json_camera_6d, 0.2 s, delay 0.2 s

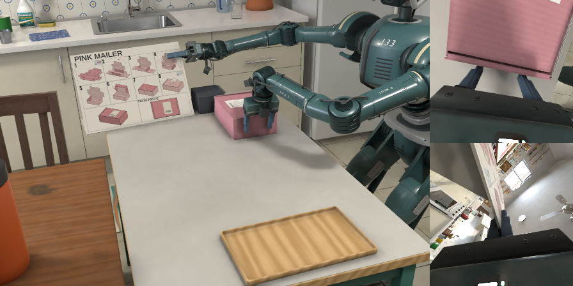R -178 -343 1875, -93 19 -31, 29 -12 -95, 3. L 150 -57 1647, -4 72 69, 96 -16 22, 75. Base. Camera 1515, -4 -90 -43
{"right": {"position": [-0.178, -0.343, 1.875], "rotation": [0.212, 0.976, -0.053, 0.294, -0.115, -0.949], "gripper": 0.003}, "left": {"position": [0.150, -0.057, 1.647], "rotation": [-0.271, -0.671, 0.690, 0.962, -0.160, 0.222], "gripper": 0.075}, "base": [0.000, 0.000, 0.000]}

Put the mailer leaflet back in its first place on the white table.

{"right": {"position": [-0.178, -0.369, 1.862], "rotation": [0.199, 0.977, -0.070, 0.306, -0.130, -0.943], "gripper": 0.001}, "left": {"position": [0.162, -0.062, 1.622], "rotation": [-0.271, -0.673, 0.689, 0.962, -0.160, 0.223], "gripper": 0.075}, "base": [0.000, 0.000, 0.000]}
